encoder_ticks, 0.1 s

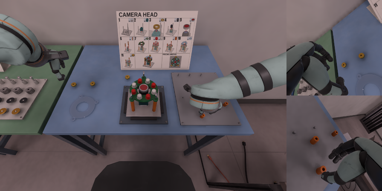R joints 103 62 -117 133 -146 110 -47, 369 -271 46, 0 -1 -100, 26 -97 1, 30, tips 12 18 104, 20 60 106, 5 60 106. L joints 92 91 -76 133 96 -95 116, 447 284 203, 0 0 -100, -94 -34 0, 25, tips 13 -13 91, 13 -66 91, 5 -36 63. Torso joints 251. Base. Head 0 48. Camera 131 0 509, 58 0 -82, 0 -100 0
3220,2753,720,3560,384,3297,1518,30,12,18,104,20,60,106,5,60,106,3099,3084,1186,3559,3138,967,3369,25,13,-13,91,13,-66,91,5,-36,63,251,0,0,2048,2047,2595

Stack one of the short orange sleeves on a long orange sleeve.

3196,2741,719,3545,373,3283,1531,30,13,18,105,20,60,106,5,60,106,3099,3083,1186,3559,3138,967,3368,25,13,-13,91,13,-66,91,5,-36,63,251,0,0,2048,2047,2594
